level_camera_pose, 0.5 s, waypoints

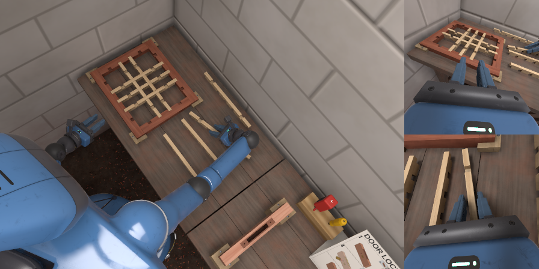R 183 1455 552, -56 70 43, 61 0 79, 28. L -313 1335 535, 55 36 75, 81 0 -59, 28. Base. Camera 1482, 8 94 34, 100 -9 0
R546864388444570543561500579028 L422834384555536575581500441028 B500500500

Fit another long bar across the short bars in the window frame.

R546863388444571543561500579000
